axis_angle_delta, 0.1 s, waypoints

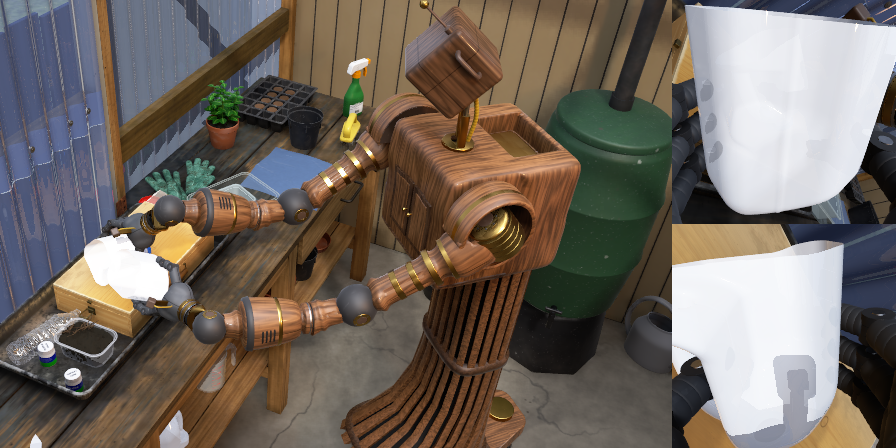R 835 -291 173, 51 -46 -73, 18 -77 61, 62, tips 0 -43 144, 23 37 146, 0 37 147, -23 37 146. L 786 -90 210, 36 -93 -11, -49 -29 82, 90, tips 0 55 145, 23 -53 147, 0 -53 147, -23 -50 147. Camera 1011 1362 1504, -35 -72 -60, -92 38 8

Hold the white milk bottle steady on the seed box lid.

right position: 0.0 0.0 -0.1; rotation: -0.09 0.20 0.98 0.1; gripper: 4.7; thumb: 0.0 3.5 -1.0; index: 0.0 -2.0 -0.4; middle: 0.0 -2.1 -0.4; ring: 0.0 -2.1 -0.4
left position: -0.1 0.0 0.0; gripper: 7.6; thumb: 0.0 -3.4 -0.3; index: 0.0 2.0 0.0; middle: 0.0 2.0 0.0; ring: 0.0 2.0 -0.1
